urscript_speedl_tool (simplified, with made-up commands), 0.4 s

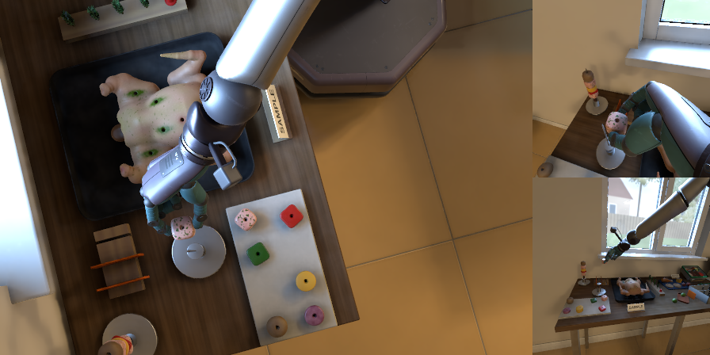R -120 1093 40, 14 80 -58, -97 -1 -24, 16, tips 16 26 124, 16 68 125, 6 45 63, -10 43 56, -22 42 51. Camera 1333, 0 99 10, 100 0 0

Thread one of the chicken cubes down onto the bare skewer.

speedl(in_tool([0.022, 0.002, 0.022, 0.00, 0.00, 0.00]), a=5)
rq_move(253)
set_thumb([-0.001, -0.002, 0.002])
set_index([0.000, 0.000, 0.000])
set_middle([0.000, 0.000, 0.000])
set_ring([0.000, 0.000, 0.000])
set_little([0.000, 0.000, 0.000])
